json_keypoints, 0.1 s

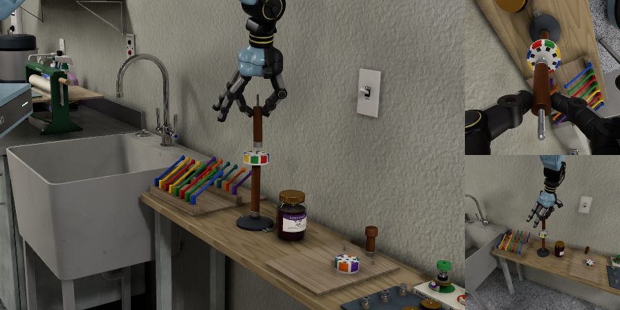R 760 162 319, 0 27 -96, -100 -4 -1, 18, tips 0 -23 175, 30 95 176, 0 18 177, -30 102 174. Camera 579 -1423 612, 7 96 -25, 100 -7 1
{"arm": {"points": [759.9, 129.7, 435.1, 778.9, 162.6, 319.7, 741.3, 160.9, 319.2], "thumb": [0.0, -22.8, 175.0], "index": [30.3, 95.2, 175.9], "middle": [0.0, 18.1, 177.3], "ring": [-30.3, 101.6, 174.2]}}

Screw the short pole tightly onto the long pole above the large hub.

{"arm": {"points": [761.5, 128.3, 432.8, 771.7, 161.5, 317.4, 748.9, 160.4, 317.3], "thumb": [0.0, -5.7, 168.0], "middle": [0.0, -8.6, 164.3], "ring": [-30.3, 107.6, 169.8]}}
